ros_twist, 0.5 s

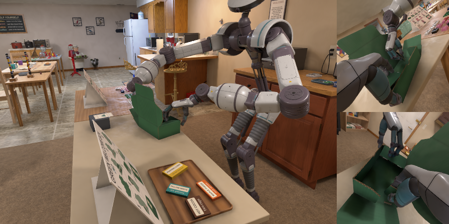R 776 -77 38, 2 0 -100, -8 100 0, 0, tips 25 46 153, 31 66 154, 6 59 150. L 636 79 76, 25 -12 -96, -84 47 -27, 79, tips 22 -9 153, 30 -107 155, 6 -109 155. Base. Camera 1126 1207 586, -35 -87 -35, -93 38 -2

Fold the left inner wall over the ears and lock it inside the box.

right_twist: {linear: {x: 0.000, y: 0.000, z: 0.000}, angular: {x: 0.00, y: 0.00, z: 0.00}}
right_gripper: {position: 0.000}
right_thumb: {thumb_x: 0.000, thumb_y: 0.000, thumb_z: 0.000}
right_index: {index_x: 0.000, index_y: 0.000, index_z: 0.000}
right_middle: {middle_x: 0.000, middle_y: 0.000, middle_z: 0.000}
left_twist: {linear: {x: 0.014, y: 0.025, z: -0.004}, angular: {x: 0.14, y: 0.17, z: -0.48}}
left_gripper: {position: 0.081}
left_thumb: {thumb_x: 0.000, thumb_y: -0.003, thumb_z: 0.000}
left_index: {index_x: 0.000, index_y: 0.000, index_z: 0.000}
left_middle: {middle_x: 0.000, middle_y: -0.005, middle_z: -0.001}
cmd_vel: {linear: {x: 0.000, y: 0.000}, angular: {z: 0.000}}
